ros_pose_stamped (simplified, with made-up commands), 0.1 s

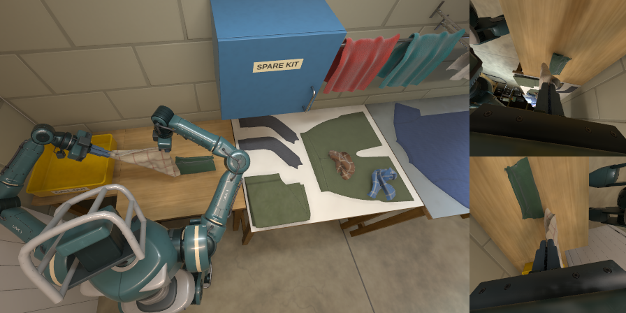R 434 -84 306, 0 18 -98, -100 -1 0, 2. L 430 166 303, -1 -66 -75, 100 -1 -1, 2. Base. Camera -57 -311 1080, 48 -6 -87, -9 -100 2
right_pose: {position: {x: 0.4336, y: -0.0841, z: 0.3057}, orientation: {x: -0.708, y: 0.700, z: 0.062, w: 0.065}}
right_gripper: {position: 0.0020}
left_pose: {position: {x: 0.4300, y: 0.1660, z: 0.3025}, orientation: {x: 0.662, y: 0.660, z: -0.253, w: 0.248}}
left_gripper: {position: 0.0024}
base: {forward: 0.0000, left: 0.0000, turn_left: 0.000}

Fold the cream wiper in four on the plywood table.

right_pose: {position: {x: 0.4313, y: -0.0868, z: 0.2877}, orientation: {x: -0.708, y: 0.701, z: 0.062, w: 0.065}}
right_gripper: {position: 0.0003}
left_pose: {position: {x: 0.4270, y: 0.1672, z: 0.2855}, orientation: {x: 0.661, y: 0.662, z: -0.252, w: 0.248}}
left_gripper: {position: 0.0000}
base: {forward: 0.0000, left: 0.0002, turn_left: 0.000}
